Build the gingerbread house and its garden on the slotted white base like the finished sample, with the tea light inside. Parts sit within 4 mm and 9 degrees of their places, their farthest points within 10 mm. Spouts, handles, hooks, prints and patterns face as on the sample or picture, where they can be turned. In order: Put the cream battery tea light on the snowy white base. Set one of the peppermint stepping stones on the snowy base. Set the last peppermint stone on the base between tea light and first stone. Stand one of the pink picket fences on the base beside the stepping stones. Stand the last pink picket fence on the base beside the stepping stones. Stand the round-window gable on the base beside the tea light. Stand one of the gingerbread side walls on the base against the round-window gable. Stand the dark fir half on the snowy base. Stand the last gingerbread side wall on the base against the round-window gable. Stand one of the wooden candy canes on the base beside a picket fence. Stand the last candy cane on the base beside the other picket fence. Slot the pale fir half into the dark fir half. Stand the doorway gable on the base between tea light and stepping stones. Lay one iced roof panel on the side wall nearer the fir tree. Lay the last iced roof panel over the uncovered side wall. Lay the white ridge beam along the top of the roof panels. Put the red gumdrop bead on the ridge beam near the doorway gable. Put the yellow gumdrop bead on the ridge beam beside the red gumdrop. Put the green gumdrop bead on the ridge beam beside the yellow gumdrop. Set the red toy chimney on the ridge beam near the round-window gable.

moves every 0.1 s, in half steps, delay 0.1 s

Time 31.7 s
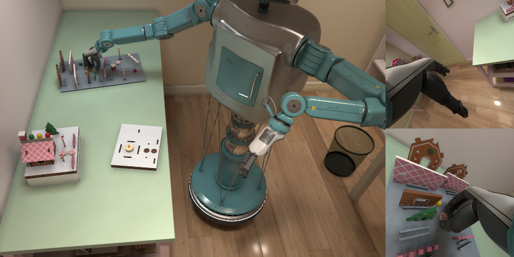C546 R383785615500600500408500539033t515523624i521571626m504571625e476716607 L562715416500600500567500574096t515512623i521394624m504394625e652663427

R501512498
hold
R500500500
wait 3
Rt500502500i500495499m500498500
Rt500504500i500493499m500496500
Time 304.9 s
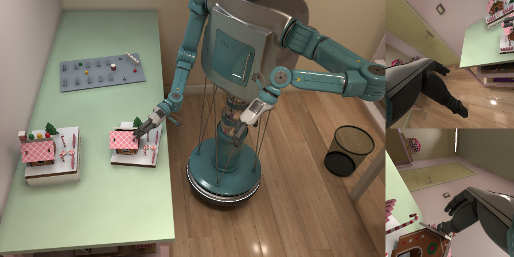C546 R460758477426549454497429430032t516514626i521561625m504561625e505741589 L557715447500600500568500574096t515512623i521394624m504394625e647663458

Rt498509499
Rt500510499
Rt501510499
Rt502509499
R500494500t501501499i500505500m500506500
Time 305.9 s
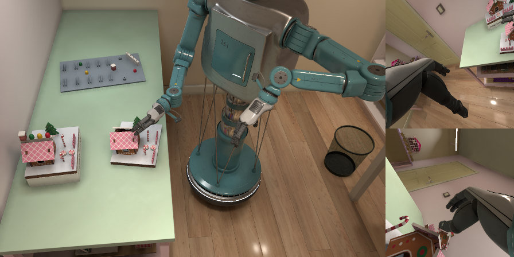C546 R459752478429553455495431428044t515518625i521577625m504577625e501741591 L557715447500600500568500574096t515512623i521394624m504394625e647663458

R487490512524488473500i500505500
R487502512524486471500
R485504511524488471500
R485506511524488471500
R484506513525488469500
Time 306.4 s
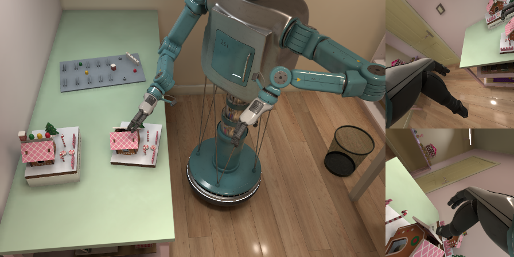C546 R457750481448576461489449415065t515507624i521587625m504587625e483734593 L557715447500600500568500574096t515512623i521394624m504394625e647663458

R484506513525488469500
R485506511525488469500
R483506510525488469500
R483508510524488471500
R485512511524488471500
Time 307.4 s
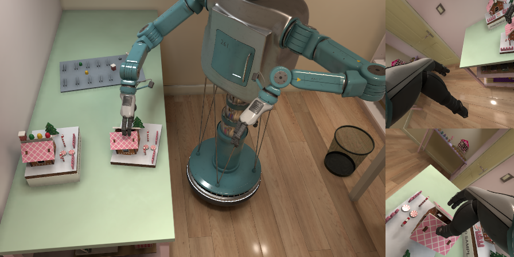C546 R450760488498600493494493400065t515507624i521587625m504587625e463715587 L557715447500600500568500574096t515512623i521394624m504394625e647663458

R502518501
hold
R500502500
hold
hold
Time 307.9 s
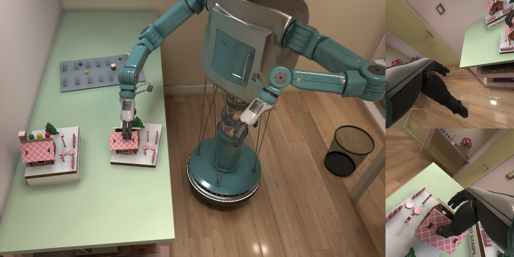C546 R450764489499600494494494400065t515507624i521587625m504587625e464716586 L557715447500600500568500574096t515512623i521394624m504394625e647663458

R500504500
R500508500
R500510500
R500510500
R503508499
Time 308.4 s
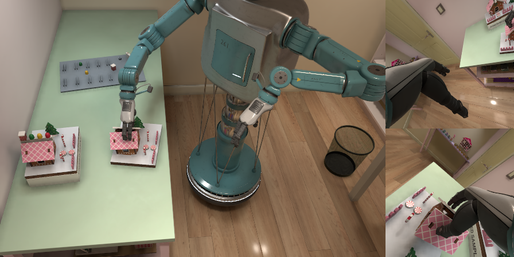C546 R450766489499600494494494400065t515507624i521587625m504587625e465716586 L557715447500600500568500574096t515512623i521394624m504394625e647663458

R503508499503500499500
R503510499504500500500
R503510497506500500500
R505510498506498500500i500498500
R505508498507498498500
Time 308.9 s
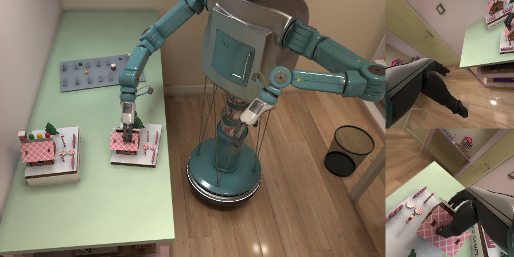C546 R451767488499600496494496400067t515507624i521588625m504588625e465716584 L557715447500600500568500574096t515512623i521394624m504394625e647663458

R505508498m500498501
R505510498504500500500i500498500
R504510500504500500500
R504508501i500498500
Rm500497500
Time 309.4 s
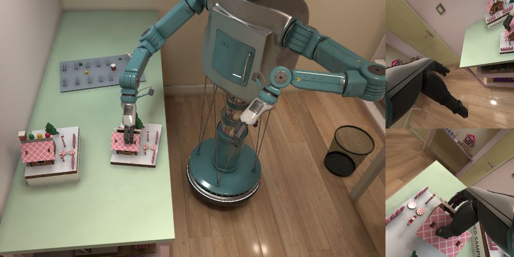C546 R452768487500600498495498400068t515505624i521587625m504588626e466716582 L557715447500600500568500574096t515512623i521394624m504394625e647663458

Rt501502500
R501508503t501503500
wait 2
R501500503t501504500m500497499
R501490503m500496499
R501474503
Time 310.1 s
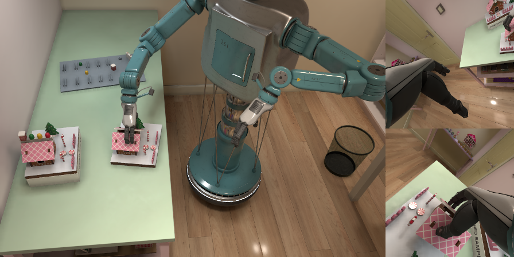C546 R453767487500600499495499400066t515506624i521587625m504587625e466716582 L557715447500600500568500574096t515512623i521394624m504394625e647663458

R499460502t500501500i501498501
R500460500t500499500i500501500m500501500
R500470500m500502501
R501482498t500498500
Rm500502500
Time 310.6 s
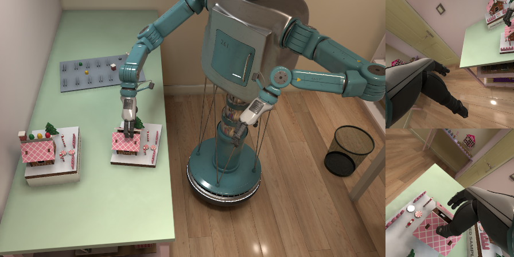C546 R453759487500600500495500400063t516508624i521587625m504586625e464713582 L557715447500600500568500574096t515512623i521394624m504394625e647663458

R500500500m500501500
hold
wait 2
R500490500
R500480500
R500474500
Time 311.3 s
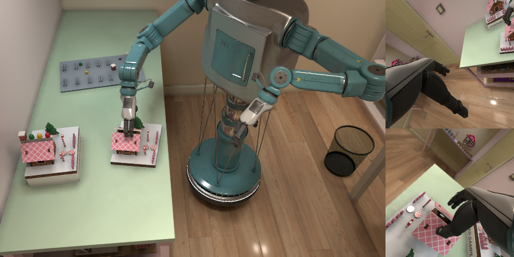C546 R453757487500600500495500400065t515507624i521587625m504587625e463713582 L557715447500600500568500574096t515512623i521394624m504394625e647663458

R500478500
hold
hold
R500498500
hold
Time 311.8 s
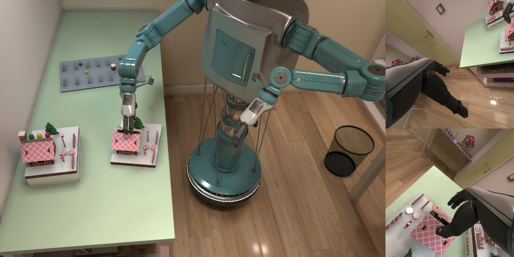C546 R453754487500600500495500400065t515507624i521587625m504587625e462712582 L557715447500600500568500574096t515512623i521394624m504394625e647663458

hold
B498497496
B493488484
B485476468
B478466453
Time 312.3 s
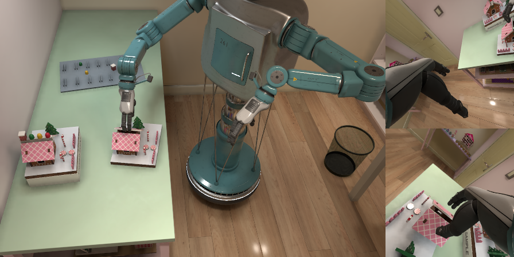C546 R449754494500600500492500400065t515507624i521587625m504587625e462712587 L552716450499600501570500571096t515512623i521394624m504394625e644663459

B473459442
B470455436
B469454435
B472457440
B476464449
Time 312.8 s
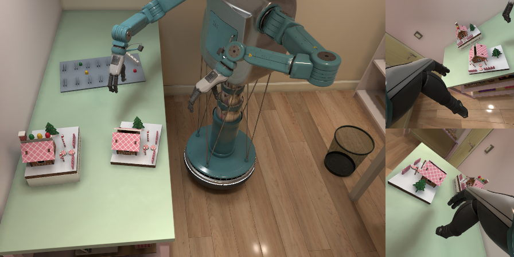C546 R431754547500600500472500404065t515507624i521587625m504587625e463712637 L522715483500600500583500555096t515512623i521394624m504394625e613662472

B483473462
B490485477
hold
hold
hold
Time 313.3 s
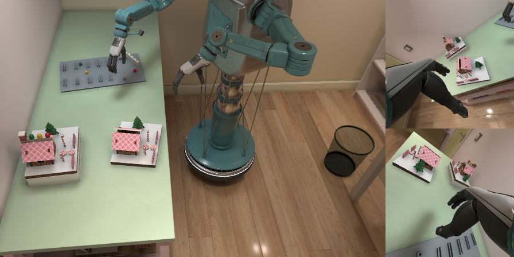C546 R425754580500600499460499408065t515507624i521587625m504587625e468712666 L509715505500600500589500545096t515512623i521394624m504394625e596662483

hold
hold
hold
hold
hold
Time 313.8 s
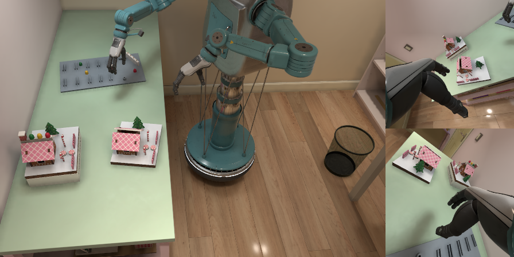C546 R425754579500600500460500408065t515507624i521587625m504587625e468712665 L509715504500600500589500545096t515512623i521394624m504394625e597663482

hold
R500504515500502500500t500505500i500495500m500495500
R503508531500506500500t500511500i500489500m500490500
R504516555500510500500t500512500i500488500m500488500
R506522573500514500500t500511500i500488500m500488500
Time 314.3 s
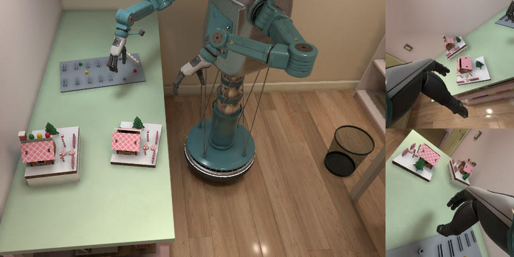C546 R426755584500600500457500410052t516513624i521580625m504580626e469712668 L509715504500600500589500545096t515512623i521394624m504394625e597663483

R506526588500518500500t500510500i500495500m500495500
R507526597500520500500t500502500i500495500m500494500
R507528602501520498500t500502500i500496500
R508528600501518498500t500501500i500498500m500498500
R508528600500518500500t501515497i500491498m500496498
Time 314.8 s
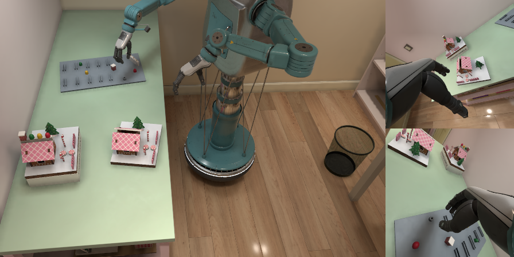C546 R427761606500600500444500417033t516522624i521570625m504570626e476715689 L509715504500600500589500545096t515512623i521394624m504394625e597663483

R507528602500520500500t500501500i500499500m500499500
R508530600500520500500t500510498i500493499m500495499
R508530595500518500500t499495501i500504501m500501501
R505532586501516498500
R504534571501514498500
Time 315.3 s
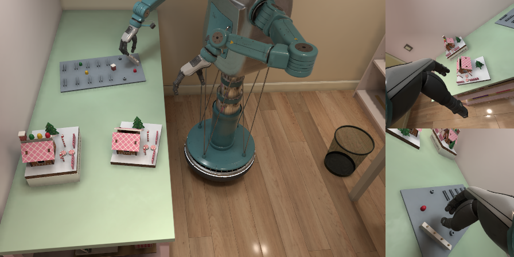C546 R430769635500600499430499429022t515529624i521565625m504567625e486710710 L509715504500600500589500545096t515512623i521394624m504394625e597663483

R504534545502510501500
R502530522
R500518506
hold
hold
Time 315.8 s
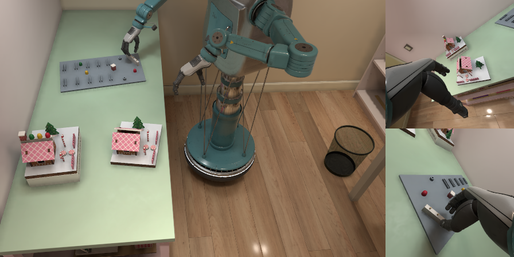C546 R431776643500600500426500433028t515526624i521568625m504568625e490708715 L509715504500600500589500545096t515512623i521394624m504394625e597663483

R500500500
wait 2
Re515522495
Re529542488
R501500498e534548483
Re535548477
Re536550473
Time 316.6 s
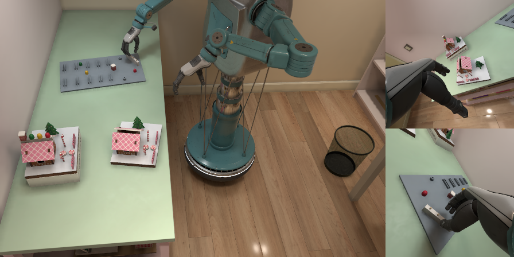C546 R431776643500600500426500433028t515525624i521568625m504568625e495715713 L509715504500600500589500545096t515512623i521394624m504394625e597663483

Re537552467
Re535548466
hold
R500500500500500500500
hold
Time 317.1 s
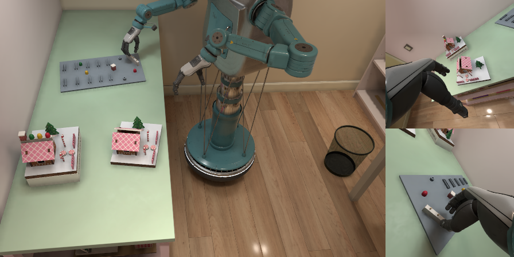C546 R431776643500600500426500433028t515525624i521568625m504568625e503726706 L509715504500600500589500545096t515512623i521394624m504394625e597663483

hold
R500516500
R502530501
R503536499
R501532498
R500520500
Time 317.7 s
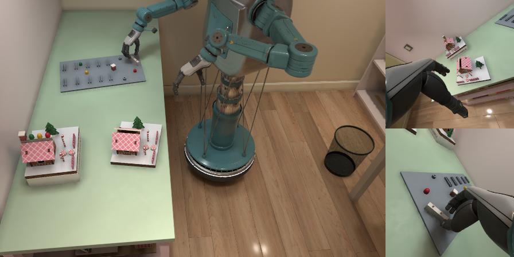C546 R431781643500600500426500433028t515525624i521568625m504568625e504727705 L509715504500600500589500545096t515512623i521394624m504394625e597663483

hold
hold
hold
Rt500505500i500495500m500495500
hold
Ri500495500m500494500
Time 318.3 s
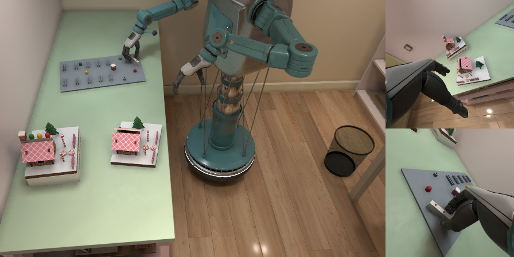C546 R431784643500600500426500433026t515526624i521568625m504567626e504728704 L509715504500600500589500545096t515512623i521394624m504394625e597663483

Rt500504500i500495500m500494500
Ri500495500m500495500
Rt500503500i500495500m500494500
Rt500504500i500495500m500494500
Rt500504500i500495500m500494500
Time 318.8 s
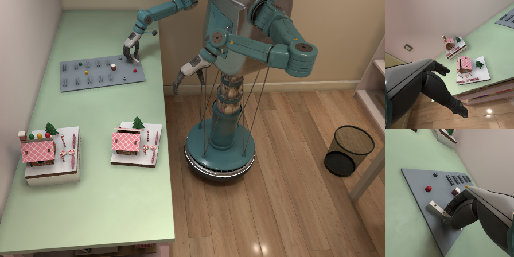C546 R431784643500600500426500433010t515533624i521559626m504558626e504728704 L509715504500600500589500545096t515512623i521394624m504394625e597663483

Rt500499500i500494500m500500499
Rt500503499i500498499m500498498
Rt501508498i500496498m500497498
Rt501514496i500495497m500495498
R500502500i499493497
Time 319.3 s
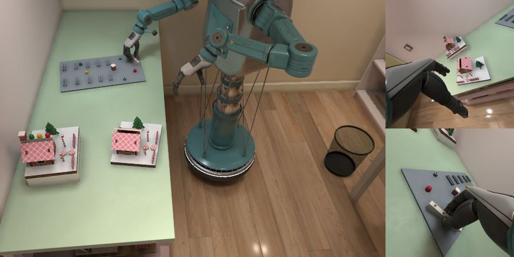C546 R431784643500600500426500433007t515533624i521556625m504555625e504728704 L509715504500600500589500545096t515512623i521394624m504394625e597663483

hold
R500500500m501495498
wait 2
R500488500
R500472500
R500456500e496494505
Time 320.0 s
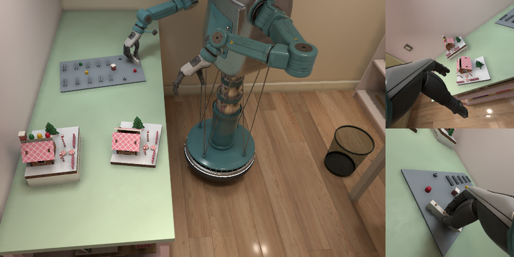C546 R431782643500600500426500433006t515534624i521556625m505555625e504728704 L509715504500600500589500545096t515512623i521394624m504394625e597663483

R500450500
R500456500
R500466500
R500482500
hold
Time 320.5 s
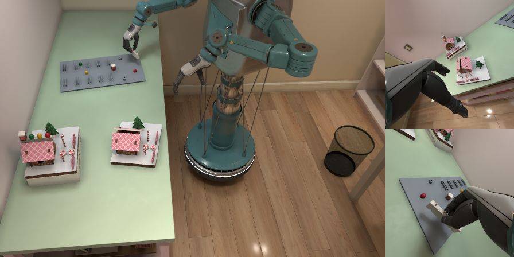C546 R431772643500600500426500433006t515534624i521556625m505555625e503726706 L509715504500600500589500545096t515512623i521394624m504394625e597663483

hold
B500500501
B501499506
B503498517
B504497530
B506495541
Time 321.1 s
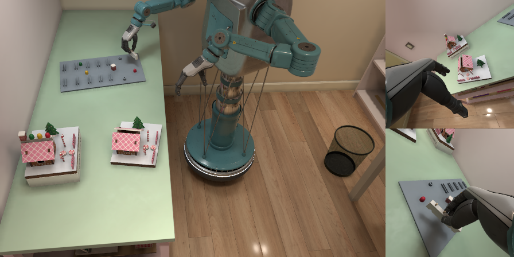C546 R429771638500600500428500430006t515534624i521556625m505555625e500725705 L512715503500600500588500548096t515512623i521394624m504394625e599663483

B507494550
B508493559
B509492566
B510492571
B511492574
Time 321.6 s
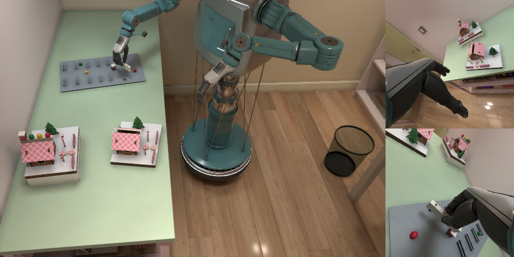C546 R422771608500600500445500416006t515534624i521556625m505555625e478725690 L532715494500600500575500566096t515512623i521394624m504394625e621663494

B511491575
B511491574
B510492570
B509493565
B508493559
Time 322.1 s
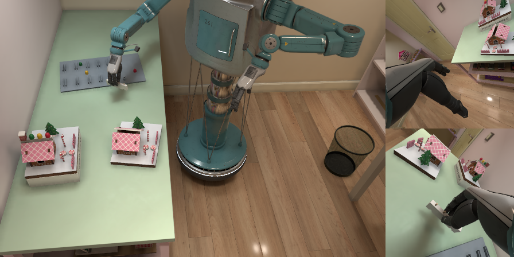C546 R423771568500600500471500404006t515534624i521556625m505555625e453725663 L560715490500600500554500584096t515512623i521394624m504394625e646663514

B507494550
B506495540
B504497528
B502498517
hold
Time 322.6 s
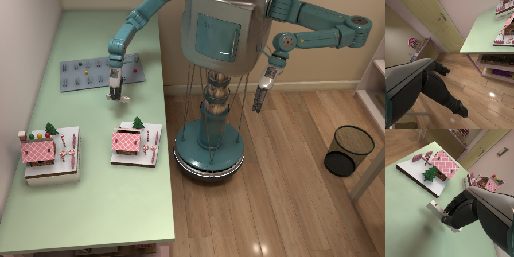C546 R428771547500600500486500401006t515534624i521556625m505555625e442725642 L577715491500600500539500592096t515512623i521394624m504394625e658663531

hold
hold
hold
R502486494
R505472487
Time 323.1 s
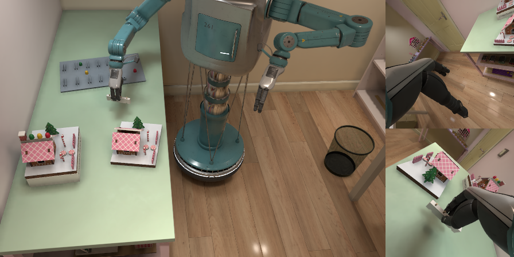C546 R428771546500600500487500401006t515534624i521556625m505555625e441725641 L577715491500600500539500592096t515512623i521394624m504394625e658663532

R513466462497496501500
R522466438495494502500
R527466420493494502500
R531468411493494502500
R535472406493492502500
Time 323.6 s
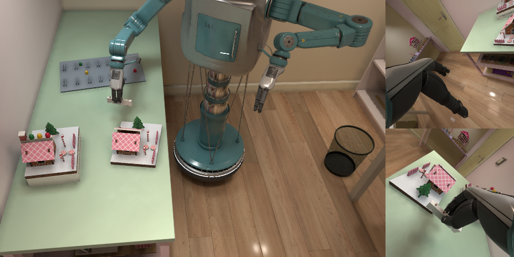C546 R433762532499600496491496401006t515534624i521556625m505555625e441726630 L577715491500600500539500592096t515512623i521394624m504394625e658662532

R535472404493492502500
R534472404493492502500
R534472404491492501500
R533474405490492503500
R533476410492494503500
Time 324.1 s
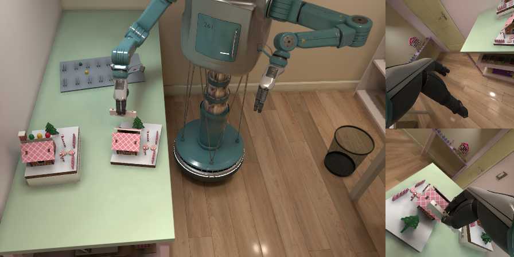C546 R442755506498599490498490401006t515534624i521556625m505555625e445726607 L577715491500600500539500592096t515512623i521394624m504394625e658662532

R530482417493494502500
R526492429493494502500
R516506453
R507518477
R501514492
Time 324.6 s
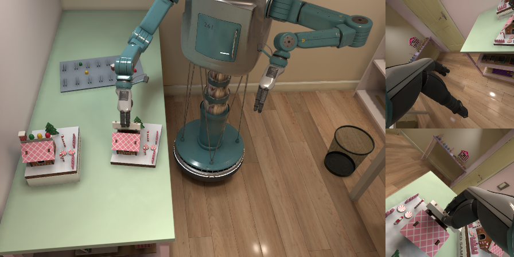C546 R448753488497599485503485401006t515534624i521556625m505555625e451722590 L577715491500600500539500592096t515512623i521394624m504394625e658662532

hold
hold
hold
R501504503496500500500
R500508504494500500500
R499512504t500512496i500494498m500494498
